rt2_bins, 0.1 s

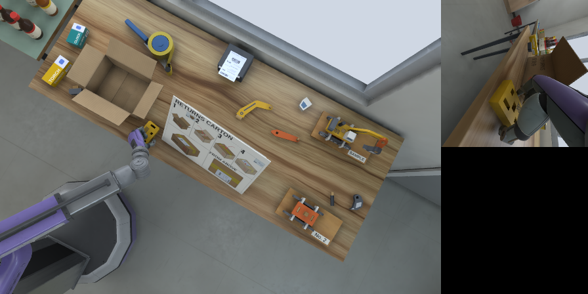R 676 -236 17, 56 -12 -82, 21 98 0, 42, tips 15 5 122, 15 89 122, 6 36 87, -9 32 78, -18 32 70. Base. Camera 641 -604 1416, 10 4 -99, 45 -89 1

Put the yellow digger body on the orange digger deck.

0 128 128 128 128 128 128 143 128 129 128 128 128 128 128 128 128 128 128 128 128 128 128 128 128 128
